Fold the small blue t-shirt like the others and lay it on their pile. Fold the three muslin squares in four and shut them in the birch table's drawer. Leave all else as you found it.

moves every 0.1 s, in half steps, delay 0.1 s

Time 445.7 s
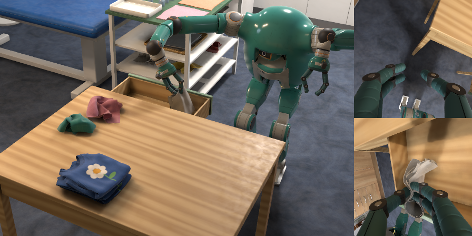C533 R512791755550583475426556538000t500488646i512502647m488503648e505746840 L656760710481591462402486515030t500524645i512477647m488477647e739718749

R490532505495500492500
R488530505495500492500
R488528505495500492500
R489528507495500492500
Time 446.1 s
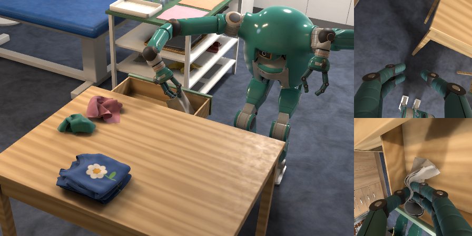C533 R510798756555579472430562536000t500488646i512502647m488503647e505750841 L656760710481591462402486515030t500524645i512477647m488477647e739718749

R489530507495500492500
R488528505495500490500
R487528507497500490500
R487528507497500492500
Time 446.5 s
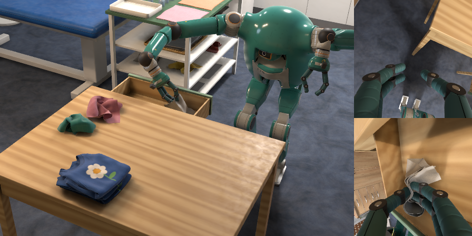C533 R507804757560574469434567534000t500488646i512502647m488503647e505754841 L656760710481591462402486515030t500524645i512477647m488477647e739718749

R487528507495500492500
R487528507495500492500
R487526507495500492500
R489520507497500492500
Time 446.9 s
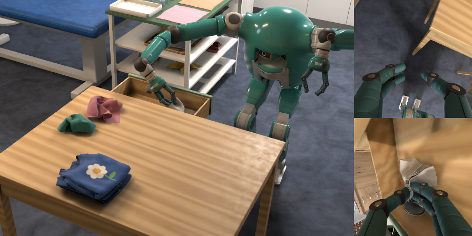C533 R505809759564570468438572532000t500488646i512502647m488503647e506758840 L656760710481591462402486515030t500524645i512477647m488477647e739718749

R490516505497500494500
hold
hold
R500500500
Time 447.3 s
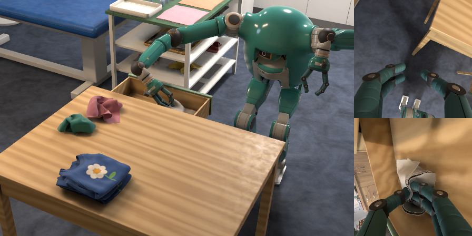C533 R503812760567566466441575530000t500488646i512502647m488503647e507761839 L656760710481591462402486515030t500524645i512477647m488477647e739718749

hold
hold
R502490500502500504500
R506476497505500508500
R510462495505500512500
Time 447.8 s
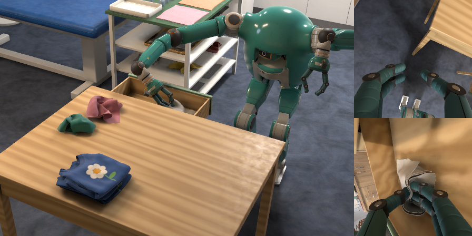C533 R503811760566567467440574531000t500488646i512502647m488503647e506760839 L656760710481591462402486515030t500524645i512477647m488477647e739718749

R511454493507500515500
R513450493507500515500
R517448491507500515500
R517450491509500515500
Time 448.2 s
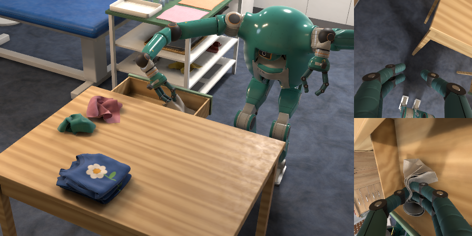C533 R505801758558576471432565535000t500488646i512502647m488503647e505751842 L656760710481591462402486515030t500524645i512477647m488477647e739718749

R517452491509500515500
R519452490507500515500
R521450490507500515500
R521450488507500515500
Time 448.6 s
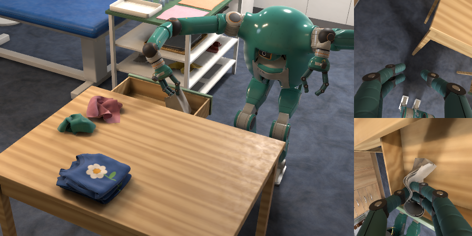C533 R509791756548584475425554538000t500488646i512502647m488503647e505744840 L656760710481591462402486515030t500524645i512477647m488477647e739718749

R521448488509498515500
R525446488509498515500
R525446488508500517500
R527446486508500517500
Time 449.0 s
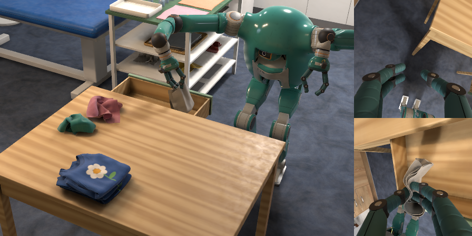C533 R514780754538591481419542541000t500488646i512502647m488503647e507738836 L656760710481591462402486515030t500524645i512477647m488477647e739718749

R529450485509500515500
R531456485509500515500
R529462485507500515500
R531472483507500515500
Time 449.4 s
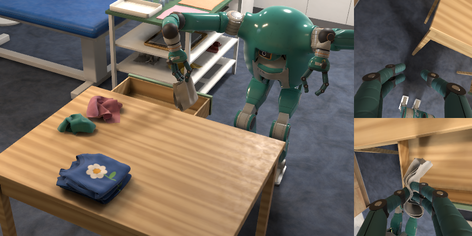C533 R520770751526596487415529544000t500488646i512502647m488503647e510733829 L656760710481591462402486515030t500524645i512477647m488477647e739718749

R533480483507500515500e519474466
R537488483507500513500
R538492481507500511500
R540496478505498512500
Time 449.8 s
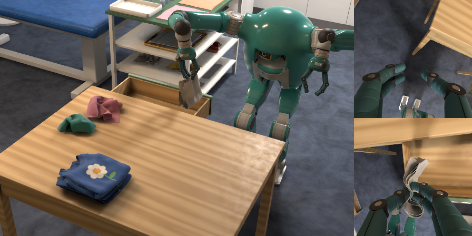C533 R527766748516598492413518545000t500488646i512502647m488503647e514729822 L656760710481591462402486515030t500524645i512477647m488477647e739719749

R542498478505500512500
R546496478505500512500
R548498476507500511500
R550498474505500512500
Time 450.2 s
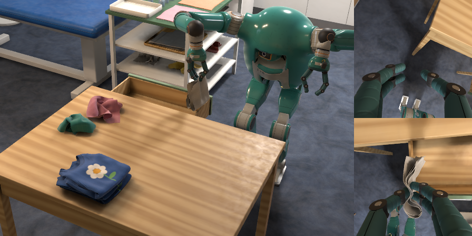C533 R536765743507600496411508545000t500488646i512502647m488503647e520727814 L656760710481591462402486515030t500524645i512477647m488477647e739719749

R550498476505500510500
R540498480505500508500
R531500485503500506500
R517500491
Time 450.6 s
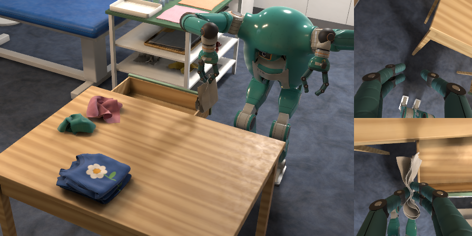C533 R545765738501600500411501545000t500488646i512502647m488503647e526726807 L656760710481591462402486515030t500524645i512477647m488477647e739719749

hold
R498500500500500500500
hold
hold
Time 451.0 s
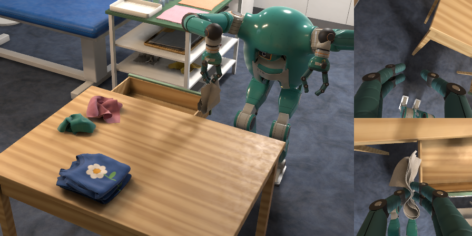C533 R547765737500600500411500545000t500488646i512502647m488503647e527726806 L656760710481591462402486515030t500524645i512477647m488477647e739719749

hold
hold
hold
hold
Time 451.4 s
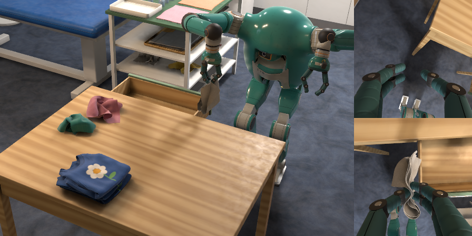C533 R546765737500600500411500545000t500488646i512502647m488503647e527726806 L656760710481591462402486515030t500524645i512477647m488477647e739719749

hold
hold
hold
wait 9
R502498498502506500500
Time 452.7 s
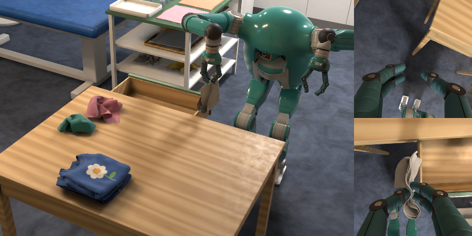C533 R546765737500600500411500545000t500488646i512502647m488503647e527726806 L656760710481591462402486515030t500524645i512477647m488477647e739719749

R504496498504514498500
R504492498506522496500
R504492498505528494500
R506492496505530494500
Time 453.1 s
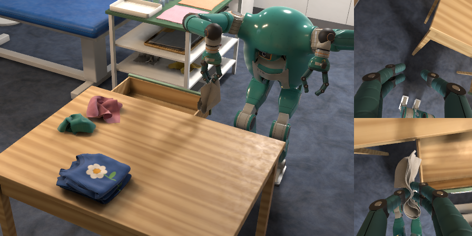C533 R547764737502600503417500556000t500488646i512502647m488503647e528725804 L656760710481591462402486515030t500524645i512477647m488477647e739719749

R506492496505530494500e511486491
R504492498507530493500e512478497
R502492498505530494500
R502496498505532494500
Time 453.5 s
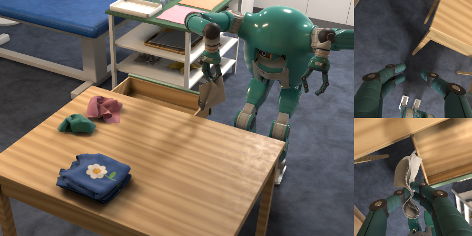C533 R548762736508599506432501573000t500488646i512502647m488503647e531722803 L656760710481591462402486515030t500524645i512477647m488477647e739719749

R502494498505532494500
R502496498507530493500
R500498500507528491500
R498500500505528488500
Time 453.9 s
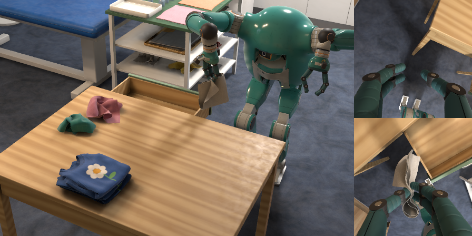C533 R549761736515598508450500587000t500488646i512502647m488503647e532723802 L656760710481591462402486515030t500524645i512477647m488477647e739719749

R498500500505528486500
R498500500505528486500
R498500500505528484500
R496500500505526484500
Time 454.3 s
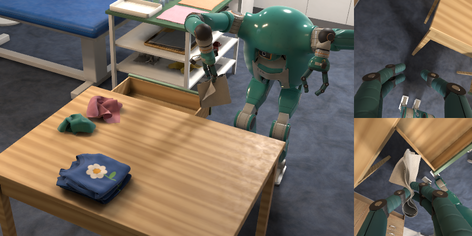C533 R549761736527596508470501595000t500488646i512502647m488503647e530725803 L656760710481591462402486515030t500524645i512477647m488477647e739719749

R498502500505526484500
R500502500505528484500
R498500500505528484500
R498500502505526484500
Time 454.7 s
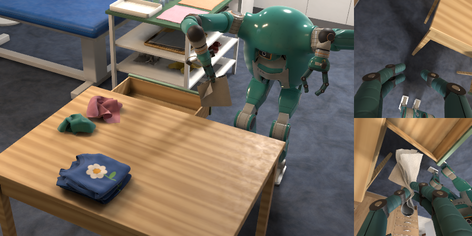C533 R549761736540592504490500599000t500488646i512502647m488503647e527727805 L656760710481591462402486515030t500524645i512477647m488477647e739719749

R498502502504526482500
R498502502500524480500
R498502500498524480500
R498500500496524478500
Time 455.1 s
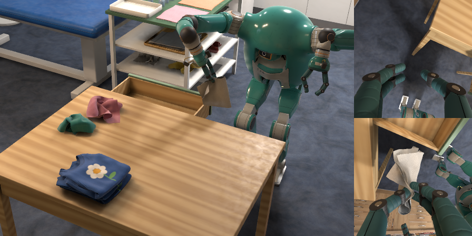C533 R549761736552585497508498600000t500488646i512502647m488502647e522730810 L656760710481591462402486515030t500524645i512477647m488477647e739719749

R498502502496522476500
R498502502496522476500
R498500502496522478500
R498500502496522478500
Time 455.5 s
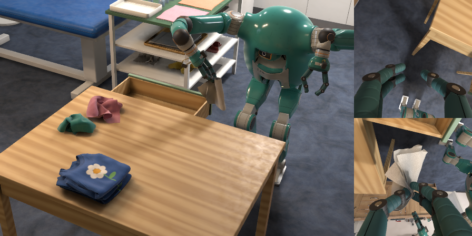C533 R549761736564575485525498597000t500488646i512502647m488502647e515735818 L656760710481591462402486515030t500524645i512477647m488477647e739719749

R498502502496522478500
R498502502496520482500
R498502502497514486500
hold
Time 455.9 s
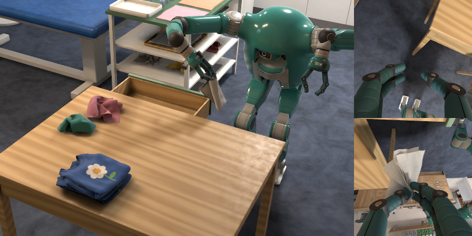C533 R548761736570566473539496592000t500488646i512502647m488502647e511738825 L656760710481591462402486515030t500524645i512477647m488477647e739719749

hold
R500500500500500500500
R500500500
hold
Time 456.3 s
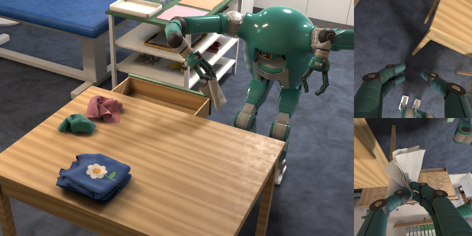C533 R548761736571564472540496591000t500488646i512502647m488502647e511738825 L656760710481591462402486515030t500524645i512477647m488477647e739719749

hold
hold
hold
hold
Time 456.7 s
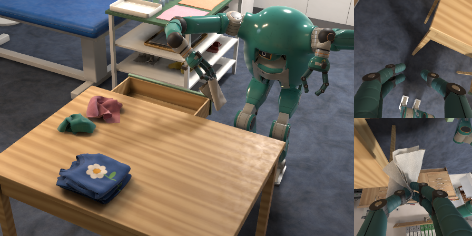C533 R548762736571564472540496591000t500488646i512502647m488502647e511738825 L656760710481591462402486515030t500524645i512477647m488477647e739719749

R502500500498498504500
R502500500497494510500
R502498498493490517500
R502496498492488521500
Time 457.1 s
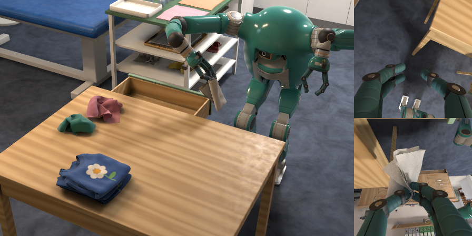C533 R549762736569567473538499593000t500488646i512502647m488502647e512737824 L656760710481591462402486515030t500524645i512477647m488477647e739719749

R502498500494488523500
R500498500494488523500
R500498500492488523500
R502498500492488525500
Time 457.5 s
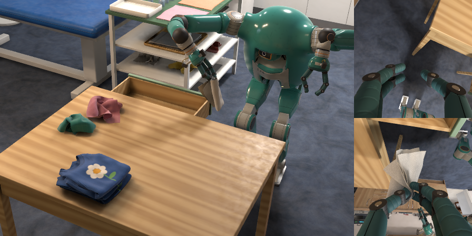C533 R549761736561575474530508595000t500488646i512502647m488502647e513735823 L656760710481591462402486515030t500524645i512477647m488477647e739719749

R502500500492486525500
R502500500492486521500
R502500500491482517500
R500500500491480513500
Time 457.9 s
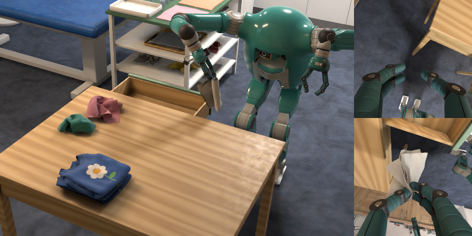C533 R549761736549584475516520597000t500488646i512502647m488502647e514732822 L656760710481591462402486515030t500524645i512477647m488477647e739719749

R500498500491478509500
R500498500489476509500
R500500500489476509500
R502500500489476509500
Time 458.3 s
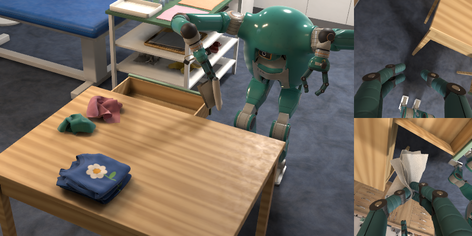C533 R549761736547585477497528596000t500488646i512502647m488502647e515732820 L656760710481591462402486515030t500524645i512477647m488477647e739719749

R502500500489478509500
R500500500489478509500
R500500500491476509500
R500500500491476509500
